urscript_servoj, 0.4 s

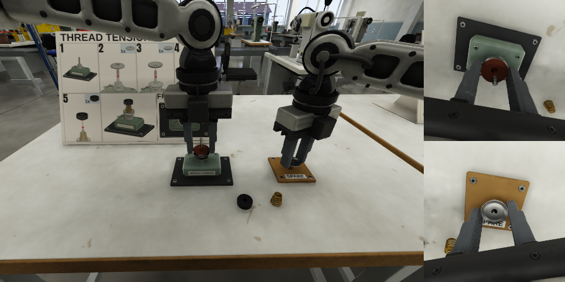R joints 104 29 -90 92 -78 97 -151, 456 -103 34, 0 0 -100, 57 -82 0, 34. L joints 132 26 -117 99 126 -80 73, 414 94 71, 0 0 -100, 21 -98 0, 34. Torso joints 237. Base. Head 11 33. Camera 127 16 280, 82 16 -55, 19 -98 0
servoj([1.8119, 0.5085, -1.5630, 1.6046, -1.3535, 1.6899, -2.6327]) # right
rq_move(177) # right
servoj([2.3046, 0.4510, -2.0452, 1.7332, 2.2008, -1.3917, 1.2734]) # left
rq_move(177) # left
set_torso([0.237])
set_base([0.000, 0.000, 0.0000])
set_head([0.1887, 0.5844])

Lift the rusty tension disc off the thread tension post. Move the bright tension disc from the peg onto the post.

servoj([1.8231, 0.5058, -1.5555, 1.5976, -1.3442, 1.7033, -2.6346]) # right
rq_move(187) # right
servoj([2.3131, 0.4484, -2.0364, 1.7214, 2.2100, -1.4112, 1.2696]) # left
rq_move(189) # left
set_base([0.000, 0.000, 0.0002])
